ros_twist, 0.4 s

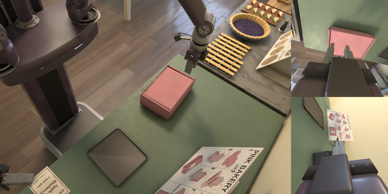R 387 -354 134, 73 68 -1, 2 -1 100, 0. L 515 366 182, -1 0 -100, 9 -100 0, 34. Base. Camera 757 -304 876, -33 48 -81, 76 64 7

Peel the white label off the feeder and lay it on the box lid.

right_twist: {linear: {x: 0.012, y: 0.272, z: 0.023}, angular: {x: -0.01, y: -0.01, z: 0.02}}
right_gripper: {position: 0.000}
left_twist: {linear: {x: 0.000, y: 0.000, z: 0.000}, angular: {x: 0.00, y: 0.00, z: 0.00}}
left_gripper: {position: 0.034}
cmd_vel: {linear: {x: 0.000, y: 0.000}, angular: {z: 0.000}}
